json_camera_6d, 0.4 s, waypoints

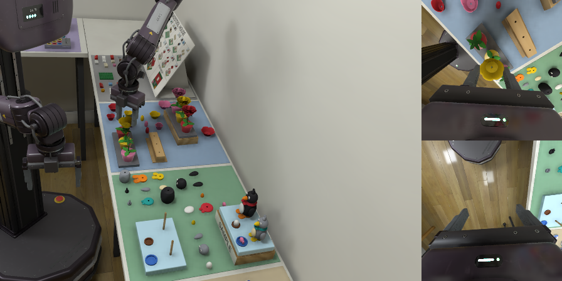R -422 115 1089, -16 79 59, 95 -3 30, 110. L -299 -74 1434, -17 79 59, 89 38 -25, 53. Base. Camera 975, 16 -79 -59
{"right": {"position": [-0.422, 0.115, 1.089], "rotation": [-0.255, -0.614, 0.747, 0.953, -0.029, 0.302], "gripper": 0.110}, "left": {"position": [-0.299, -0.074, 1.434], "rotation": [0.424, -0.482, 0.767, 0.890, 0.379, -0.254], "gripper": 0.053}, "base": [0.000, 0.000, 0.000]}

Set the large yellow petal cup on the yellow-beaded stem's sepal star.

{"right": {"position": [-0.423, 0.115, 1.089], "rotation": [-0.256, -0.614, 0.747, 0.953, -0.029, 0.302], "gripper": 0.110}, "left": {"position": [-0.300, -0.071, 1.436], "rotation": [0.425, -0.482, 0.766, 0.889, 0.379, -0.255], "gripper": 0.052}, "base": [0.000, 0.000, 0.000]}
